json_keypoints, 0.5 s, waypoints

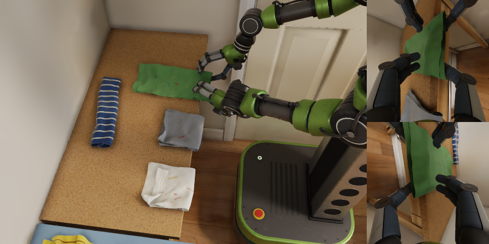R 416 -156 775, 80 34 -50, 53 0 85, 40, tips 0 -33 145, 12 24 146, -12 24 147. L 417 -66 774, 66 -62 -42, -53 1 -85, 30, tips 0 24 145, 12 -23 147, -12 -23 147. Base. Camera 348 689 1697, 10 -56 -82, -99 -14 -3
{"right": {"points": [320.4, -197.1, 834.9, 399.9, -156.0, 749.6, 431.7, -156.2, 800.0], "thumb": [0.0, -32.9, 145.3], "index": [11.5, 23.7, 146.5], "middle": [-11.5, 23.8, 146.6]}, "left": {"points": [337.3, 7.7, 824.8, 403.6, -66.1, 752.8, 430.4, -66.5, 795.4], "thumb": [0.0, 24.2, 145.5], "index": [11.5, -23.2, 146.7], "middle": [-11.5, -23.2, 146.9]}, "base": [0.0, 0.0, 0.000]}

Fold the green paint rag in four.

{"right": {"points": [322.1, -197.2, 843.8, 403.9, -156.1, 762.2, 431.2, -156.2, 805.6], "thumb": [0.0, -33.2, 145.3], "index": [11.5, 14.5, 146.5], "middle": [-11.5, 14.5, 146.6]}, "left": {"points": [338.6, 7.9, 833.5, 409.8, -66.1, 769.2, 426.8, -66.3, 796.3], "thumb": [0.0, 14.8, 145.5], "index": [11.5, -14.0, 146.7], "middle": [-11.5, -12.1, 146.9]}, "base": [-0.2, 0.0, 0.000]}
